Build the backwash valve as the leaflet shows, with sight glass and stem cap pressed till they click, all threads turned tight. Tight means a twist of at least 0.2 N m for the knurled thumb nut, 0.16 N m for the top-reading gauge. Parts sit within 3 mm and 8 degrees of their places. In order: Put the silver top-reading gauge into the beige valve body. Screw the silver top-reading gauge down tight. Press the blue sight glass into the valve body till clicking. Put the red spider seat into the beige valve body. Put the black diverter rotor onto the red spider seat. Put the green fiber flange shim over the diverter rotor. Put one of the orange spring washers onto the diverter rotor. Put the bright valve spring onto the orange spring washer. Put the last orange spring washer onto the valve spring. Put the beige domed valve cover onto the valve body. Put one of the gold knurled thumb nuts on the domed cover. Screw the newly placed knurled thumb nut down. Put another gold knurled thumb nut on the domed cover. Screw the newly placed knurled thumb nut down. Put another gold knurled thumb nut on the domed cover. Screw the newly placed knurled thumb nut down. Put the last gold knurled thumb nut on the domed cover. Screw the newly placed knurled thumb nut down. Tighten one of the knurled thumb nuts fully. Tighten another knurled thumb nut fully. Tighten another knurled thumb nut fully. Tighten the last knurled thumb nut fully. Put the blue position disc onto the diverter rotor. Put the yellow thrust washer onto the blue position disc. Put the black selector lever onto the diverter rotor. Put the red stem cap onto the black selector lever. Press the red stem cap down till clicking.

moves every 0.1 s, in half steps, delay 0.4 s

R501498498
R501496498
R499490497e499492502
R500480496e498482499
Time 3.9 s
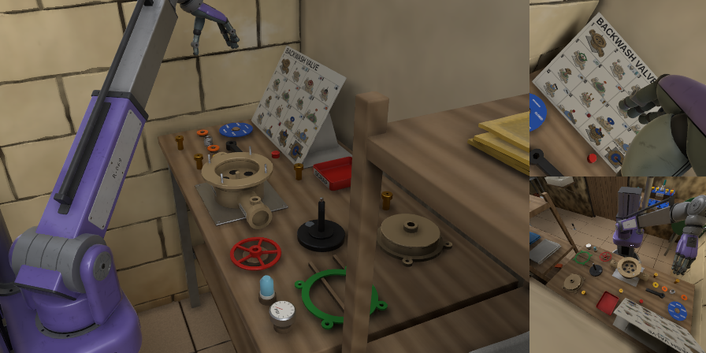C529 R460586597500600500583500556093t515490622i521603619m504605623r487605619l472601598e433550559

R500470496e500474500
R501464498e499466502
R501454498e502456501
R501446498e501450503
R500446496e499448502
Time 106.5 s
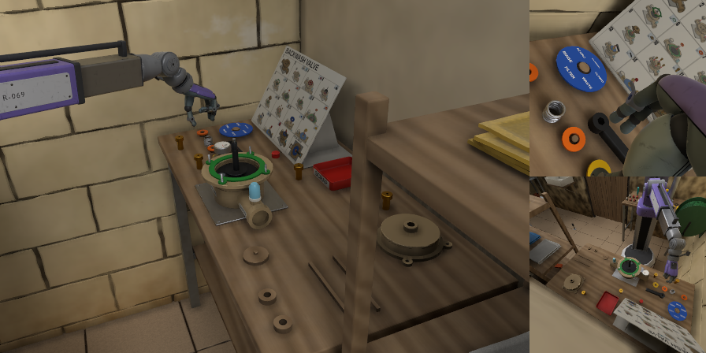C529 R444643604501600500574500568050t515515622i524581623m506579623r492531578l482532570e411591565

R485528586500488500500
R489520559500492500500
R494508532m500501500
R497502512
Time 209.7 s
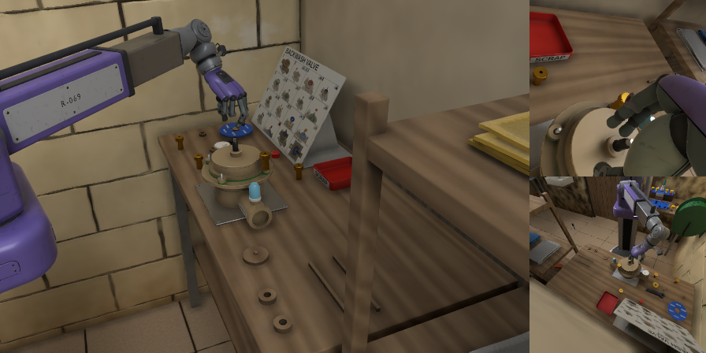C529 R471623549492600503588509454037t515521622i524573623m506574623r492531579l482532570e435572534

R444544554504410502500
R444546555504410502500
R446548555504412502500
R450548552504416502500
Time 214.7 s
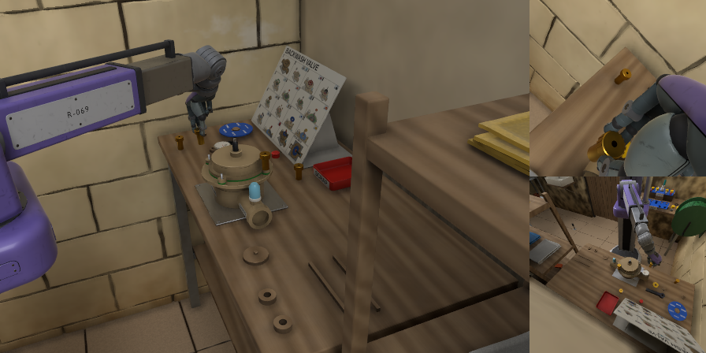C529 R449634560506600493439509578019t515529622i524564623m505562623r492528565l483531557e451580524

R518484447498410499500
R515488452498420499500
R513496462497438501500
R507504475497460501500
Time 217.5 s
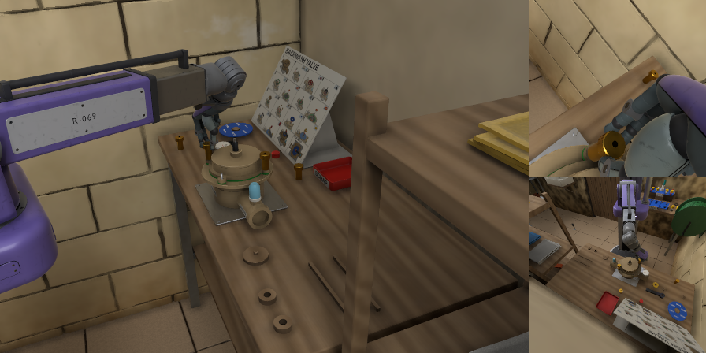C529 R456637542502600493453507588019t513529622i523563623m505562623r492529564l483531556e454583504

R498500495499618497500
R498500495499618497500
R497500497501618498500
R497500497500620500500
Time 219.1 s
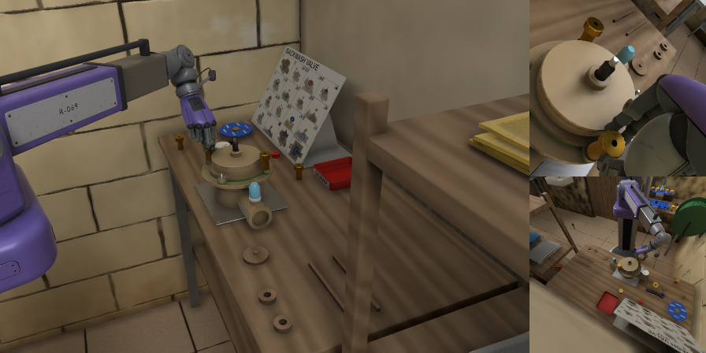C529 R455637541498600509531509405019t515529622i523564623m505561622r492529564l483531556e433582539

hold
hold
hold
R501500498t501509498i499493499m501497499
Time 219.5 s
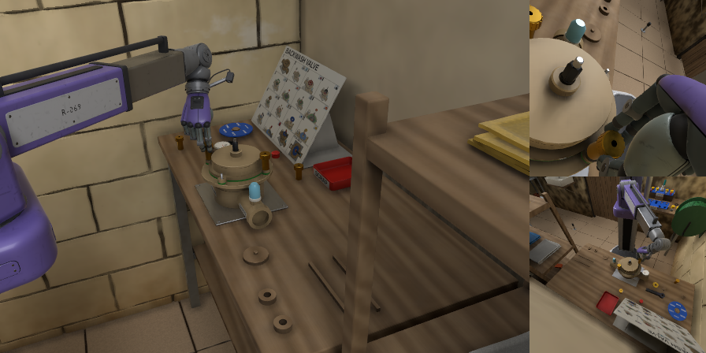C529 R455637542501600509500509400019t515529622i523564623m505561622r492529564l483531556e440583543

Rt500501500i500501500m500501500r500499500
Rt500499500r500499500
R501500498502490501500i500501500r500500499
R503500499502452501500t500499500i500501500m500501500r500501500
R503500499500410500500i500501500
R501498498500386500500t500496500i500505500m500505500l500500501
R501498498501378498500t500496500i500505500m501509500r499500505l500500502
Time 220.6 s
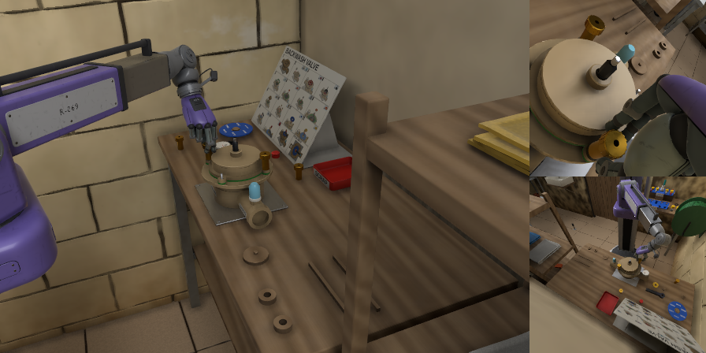C529 R456637542493600507567509426030t515524622i524570624m505568623r492529566l483531557e427583533

R501498498503378499500m500499500r500501503l500501505
R500498500502378501500
R500498500502378501500r499500501
R500498500503378499500
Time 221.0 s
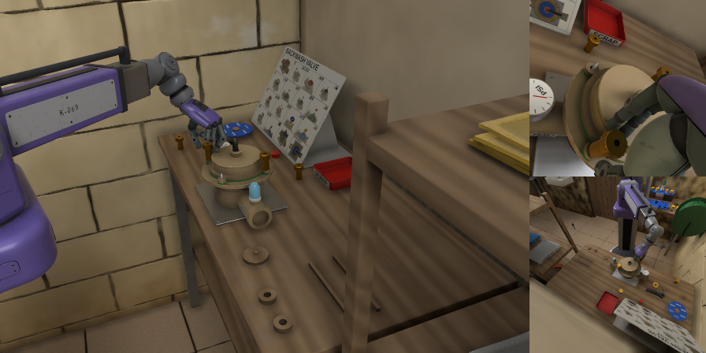C529 R456637542490600499599510503034t515523622i524572623m506572623r492531576l482532568e422582515

R500498500504378500500
R500496500504378502500
R500496500503376503500
R500496500503376503500
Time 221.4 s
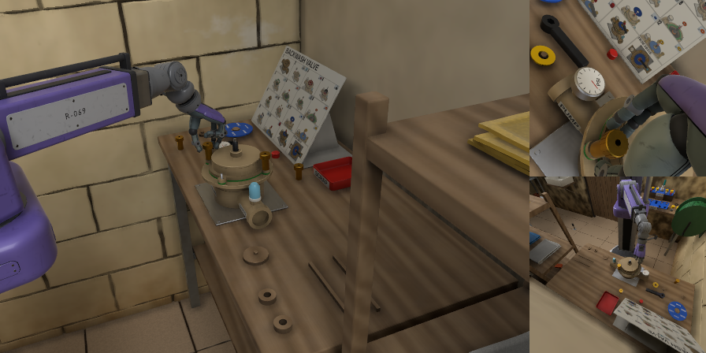C529 R455637542494599491563510577033t515523622i524572623m506571623r491531578l482532570e430582501

R501496498501378503500
R499496497501376503500
R496496498501378503500
R499496497501378503500
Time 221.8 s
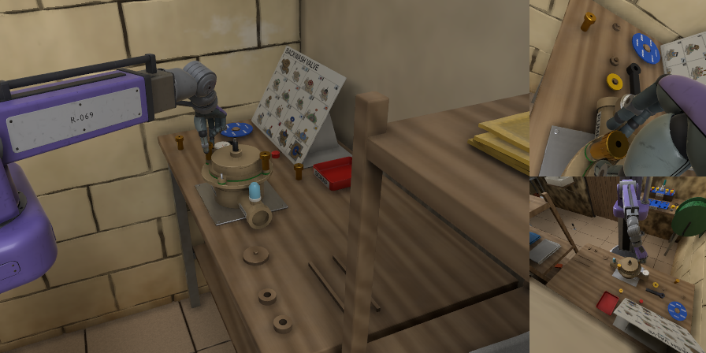C529 R455637542502599490483510598033t515523622i524572623m506571623r491531578l482532570e446582501

R499498497499378502500
R499498497497378503500
R500498496497376503500
R500496496497384501500
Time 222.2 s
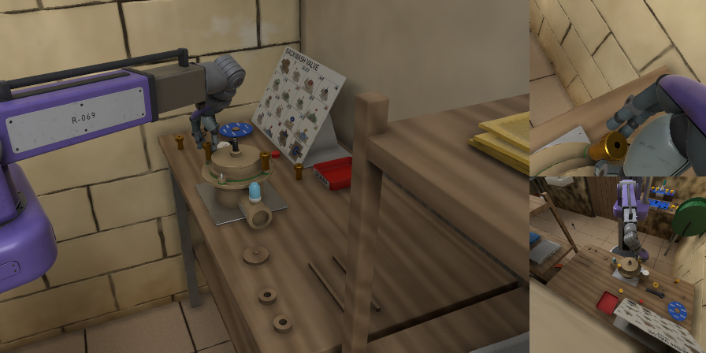C529 R455637542509599496415510551033t515523622i524572623m506571623r491531578l482532570e460583514

R499496497499426502500
R499496497497470501500
hold
hold
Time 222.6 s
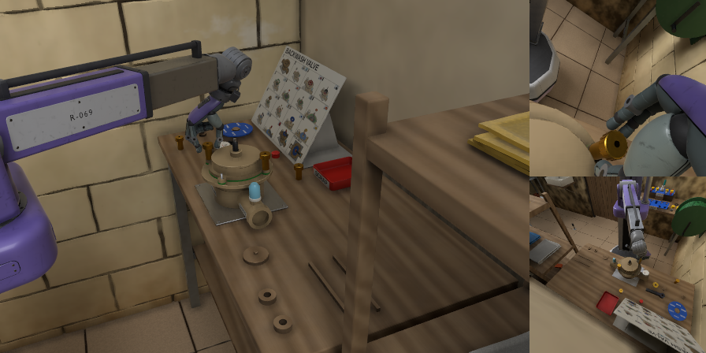C529 R456637542509600504405510470033t515523622i524572623m506571623r491531578l482532570e461583532

hold
Rt500504500i500493500m500497500
Rt500506500i500491500m500495500
Ri500491499
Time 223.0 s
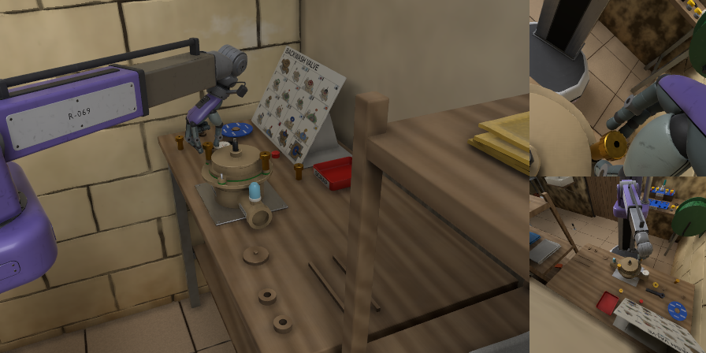C529 R455637542508600504410509457033t515523622i524572623m506571623r491531578l482532570e460583535

Rt500505500i500492499m500495500
Rt500500499i500498500m500495500
R499498497m500495500
Rt500504499i499498500m500499500
Rt501511498i499494499m500498499r500500498l501500499
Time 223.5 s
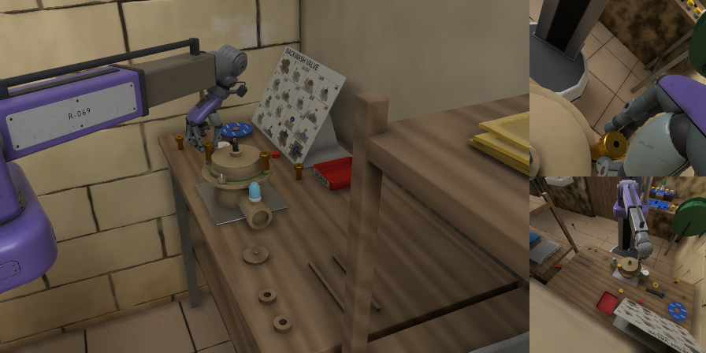C529 R455637542508600503410509457023t515527622i524565623m506567623r491531578l482532570e460583535

Rt502518495i499491498m500495497r501499496l501499497
Rt502518495i499490498m500493497l502499496
R499498497500526500500t502518494m500492497r500499496l502499496
R498498499500572500500t502518494i498490497r500499496l502500496
R500498500502606501500r500499496l501499496
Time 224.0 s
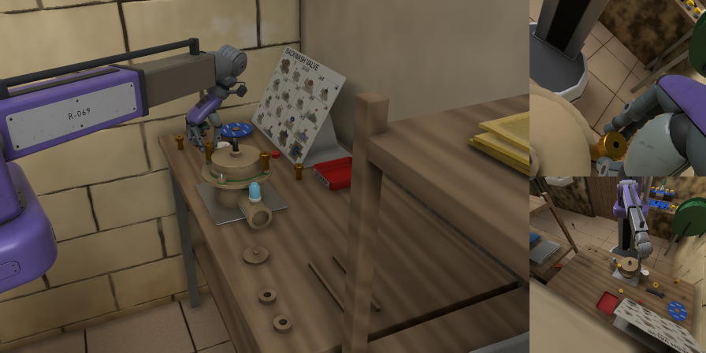C529 R455637542508600503410509458021t515528622i524564623m506564623r491531577l482532569e460583535

R500498500502622501500t504520493i497490497r500499496l501499496
R501498498503624499500m499492497r500499496l501499496
R501498498501624498500r500499496
R501498498501622498500r500499496
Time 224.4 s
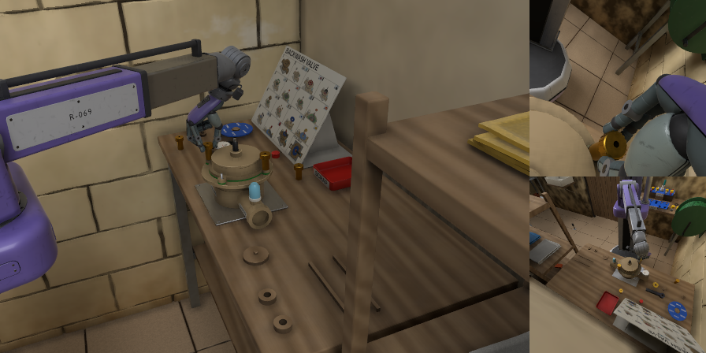C529 R455637542509600500400509498019t514529622i525563623m506563623r492529573l484531563e462583527

R501498498503622499500r500499496l500501499
R501498498503622499500
R501498498503626499500
R502498496501624498500r500500497l500501499
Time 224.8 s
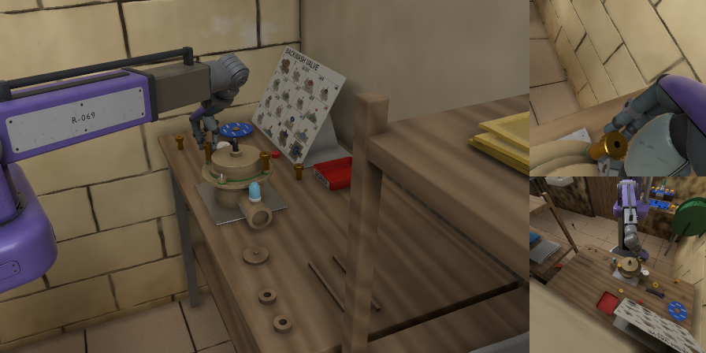C529 R455637542506599492434510575019t514529622i524563623m506563623r492528569l484530559e457583509

R502498496501622498500
R502498496499624497500
R500498496499622497500
R500498496499622497500
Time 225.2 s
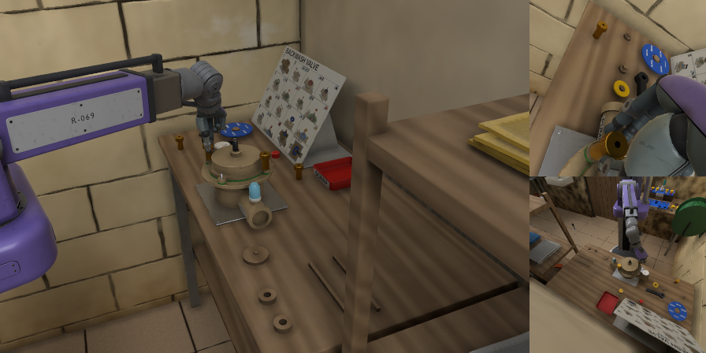C529 R456637542498600490514510598019t513529622i524563623m505563623r492528566l483531558e441582499

R500498496499624497500
R500496496499626497500t505517494i498487497m500490496r500501498
R500496496497626497500
R500498496497624497500
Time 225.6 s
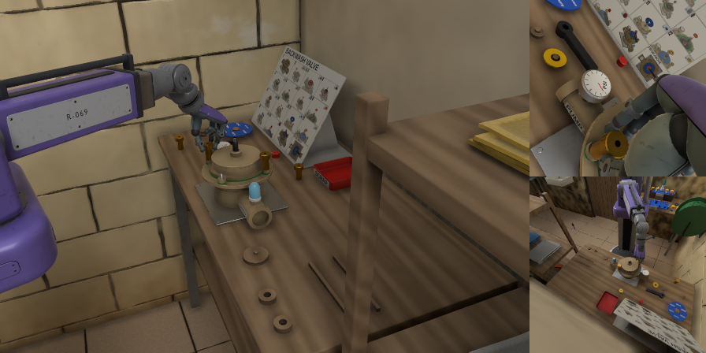C529 R456638542491599495584511554019t514530622i524564623m505564623r492528565l483531557e426582505

R500498496498624499500
R498496495497622501500
R497496497497624501500
R497498497497624501500
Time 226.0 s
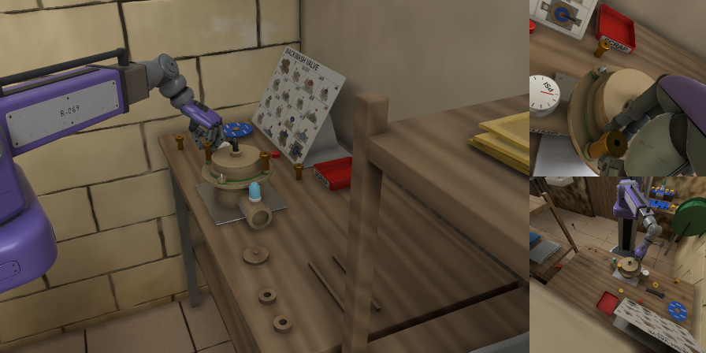C529 R456638542491600504595510470019t515530622i524564623m506563623r492528564l483531556e422583522

R499498497497624501500
R499496497497596501500t502518494m500492497
R499496497499550502500
R499496497499516502500
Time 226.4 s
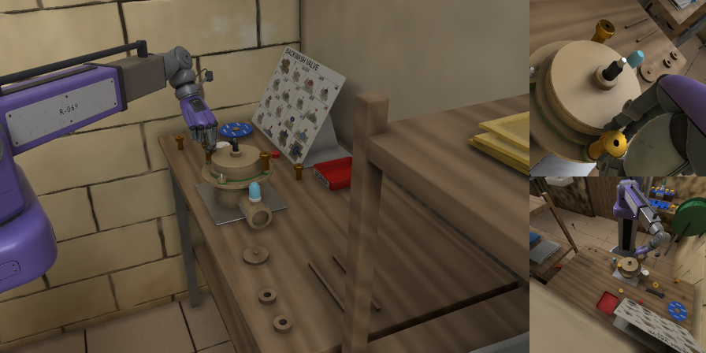C529 R455638542497600509538510408019t516529622i524564623m506563622r492528564l483531556e432583538

hold
hold
Rt502514496i498491498m500494498
Rt501505499i499497499m500498499r500500499
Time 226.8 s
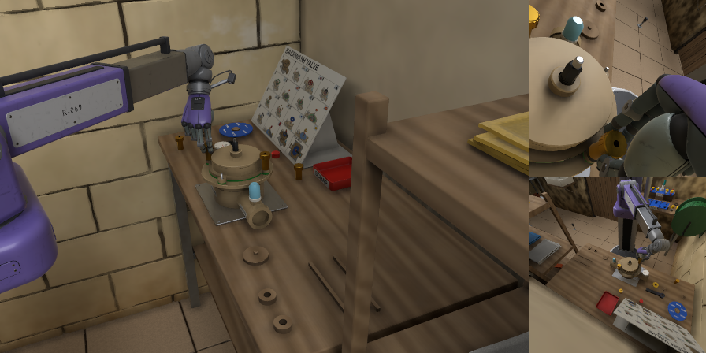C529 R456637542501600509495509401019t515529622i524563623m506563622r492528564l483531556e441583543

R499498497500498500500t500499500i500501500m500501500r500499500
R499498497500490500500r499500500
R499498497502452501500t500499500i500501500m500501500r500501500
R501498498502410501500m500501500r500501500
R501498498501384498500t500497500i500502500m500503500r500500499
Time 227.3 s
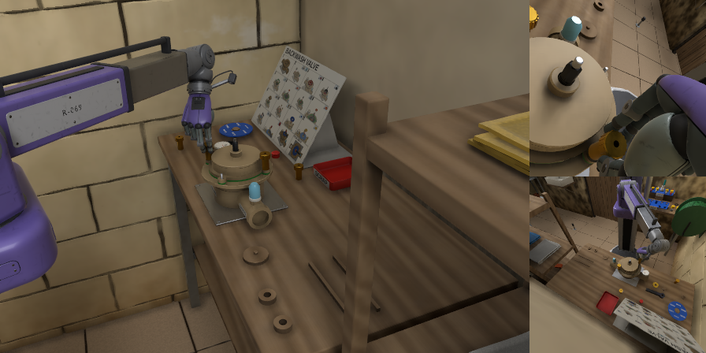C529 R455637542500600508496508400021t514528622i524564623m506564623r493528564l483531556e441583543

R503498499501378498500t500495500i500507500m500506500r500500503l500499503
R501498498501374498500t500497500r500499505l499500505
R501498498501376498500i499506500r499502509l499501510
R501498498503376499500m501502500
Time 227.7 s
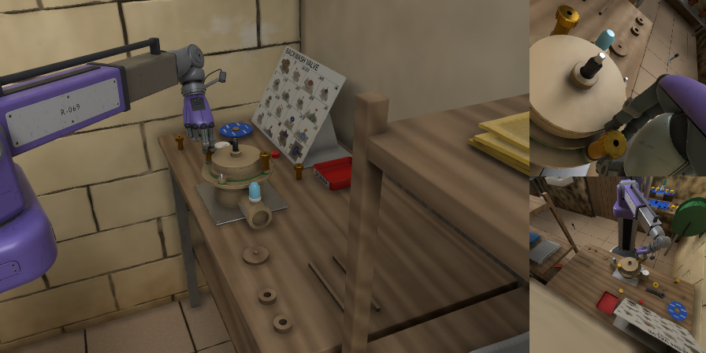C529 R455638542495600508546509411024t515527622i524566623m506566623r492529565l483531557e431583538

R502498501503376499500r499503507l500501507
R502498501503376499500i500500499r500501503l500501502
R500500500502376501500i500499499r500501503l500501502
R500500500502376501500i500498500l500501502
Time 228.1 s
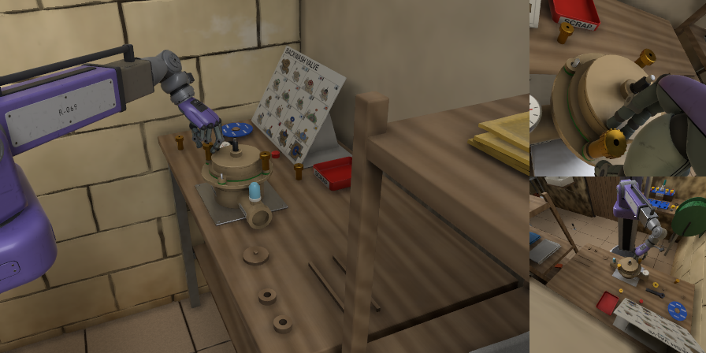C529 R455637542491600501597509478033t515523622i523573623m506570623r492530573l482531565e422583521

R500498500504376502500m500502501l500500503
R500498500504378502500
R500496500504378502500
R500498500504378502500
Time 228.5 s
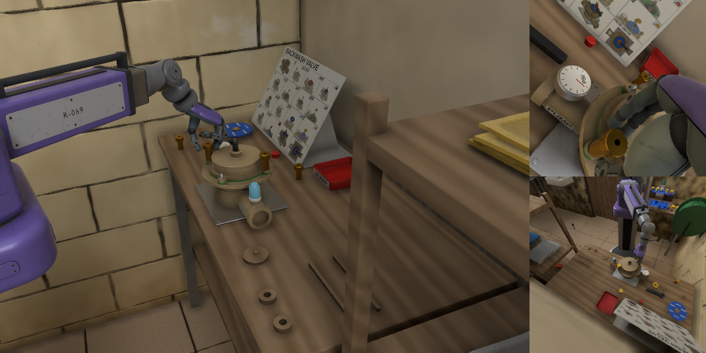C529 R455637542492599493579511560033t515523622i523573622m506570622r492531577l482533568e427582504

R500498500504374502500m500499500
R500496500503376503500
R501496498501376503500
R499496497501376503500
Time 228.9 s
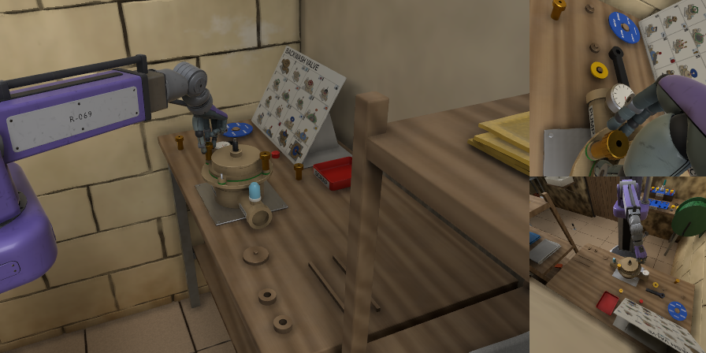C529 R455638542500599489506511599033t515523622i523572623m506572623r492532578l482532570e441582500

R499496497501376503500
R499496497499376502500
R499498497497376501500
R500498496497376501500
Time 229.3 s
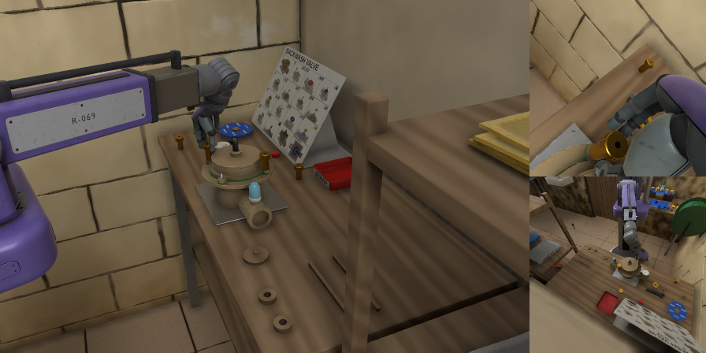C529 R455638542508599494428510569033t515523622i523572623m506571623r492532578l482532570e457583510

R500498496497384503500
R499496497497424503500
hold
hold
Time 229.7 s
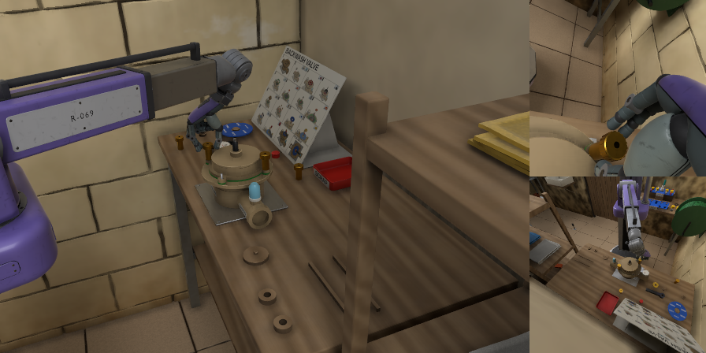C529 R455638542510599502401510489033t515523622i523572623m506571623r492532578l482532570e462583528

R501498498500500500500
hold
hold
Rt500504500i500497500m500495500
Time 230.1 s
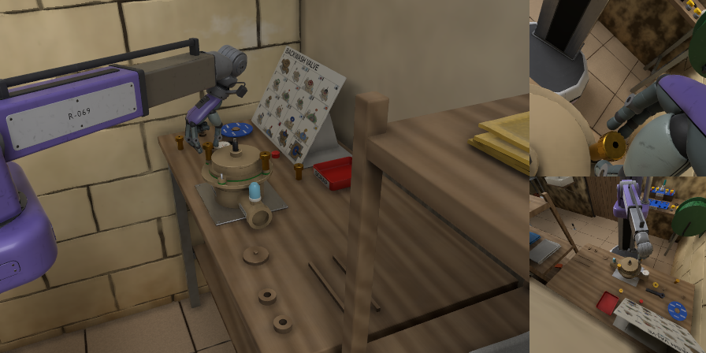C529 R455637542508600504410509457033t515523622i523572623m506571623r492532578l482532570e460583535

Rt500506500i500495500m500494500
Ri500495500m500494500
Rt500505500i500495500m500494500
Rt500500499i500495500m500494500
Ri500495499m500499499
Rt501505499i500498500m500497499
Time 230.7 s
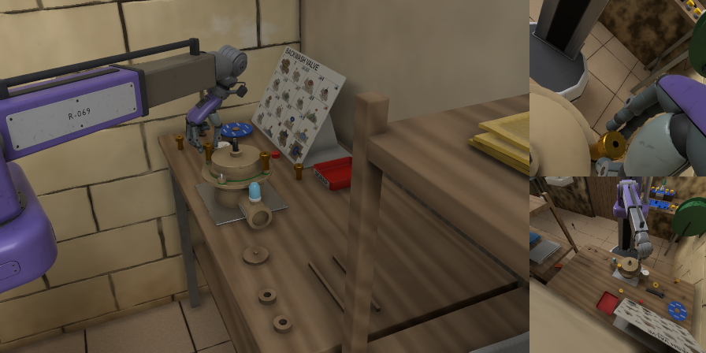C529 R455637542508600504410509457024t515527623i523567623m506566623r492532578l482532570e460583535

Rt501514496i500496499m500494497r500499497l501500498
Rt502520494i499493498m499491496r500499496l501499496
Rt501516495i499494498m499492497r500499496l502499496
R499498497500526500500t501514496r500499496l502499496
R499498497500572500500i499494499r500499496l502500496
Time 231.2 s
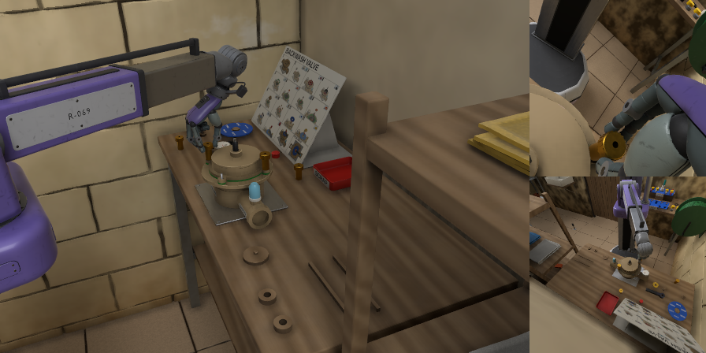C529 R455637542508600504410509457022t515527622i524564623m506563623r492532578l482532570e460583535

R501498498500608500500r500499496l501499496
R500498500500620500500t502515495i499493499r500499496l501499496
R500498500503624499500t503517495m500492497r500499496l500499496
R501498498503624499500t503519494i499492498m500491497r500499496
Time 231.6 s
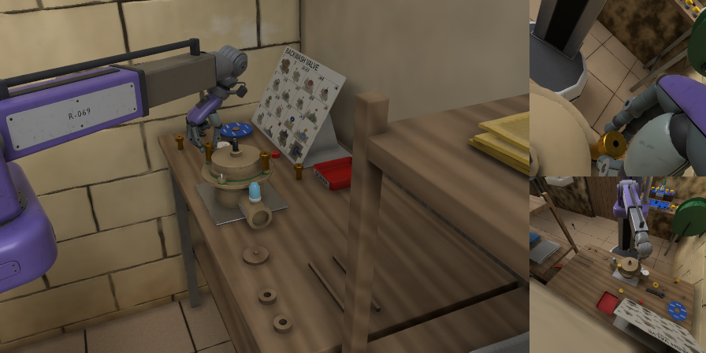C529 R455638542509600502405509469019t514529622i524564622m506562623r492530574l483531565e462583531

R501498498503624499500t503520493i499492498m500491496r500499496
R501498498500624500500r500499496l500501499
R502498496501624498500r500500496l500501499
R502498496501624498500
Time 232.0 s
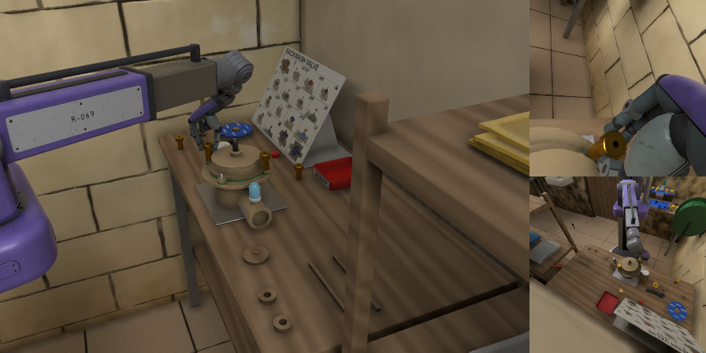C529 R456637542508600495414509550019t514529622i524564623m506562623r492529569l484530560e460583513

R500498496502624496500
R500498496501624498500
R500498496501624498500t505519494i498491498m500489496r500500497l501500500
R500498496501624498500
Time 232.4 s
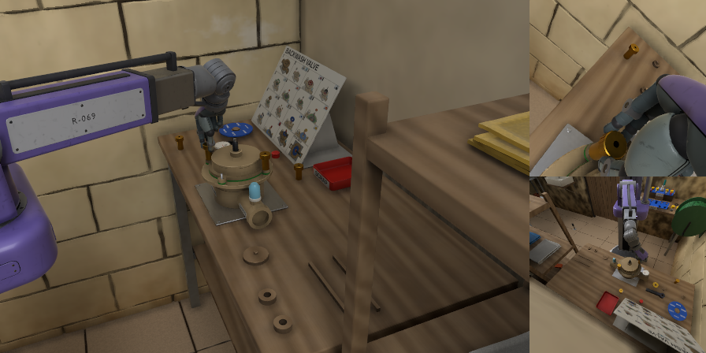C529 R456638542501599490482510598019t513529622i524563623m506563623r492528566l483531557e445583501

R499498497500624496500
R499498497499624497500
R499498497499624497500
R499498497498624499500
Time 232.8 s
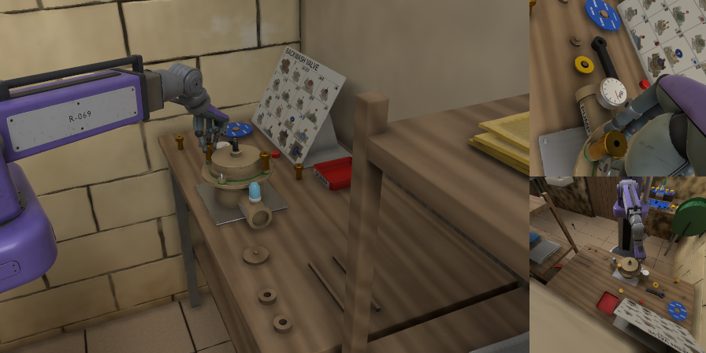C529 R456638542493599493563510577019t514530622i524564623m506563623r492528565l483531557e429582502

R499498497496624498500
R499498497498624499500i498489497
R499498497498624499500
R499498497497624501500
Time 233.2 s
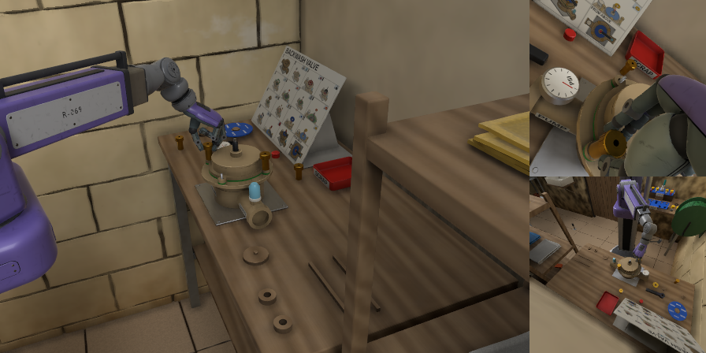C529 R456638542490600501599510502019t514530622i524564623m507563623r492528564l483531556e422583516

R499498497497624501500
R498498499497624501500
R498498499497598501500
R501498498499550502500
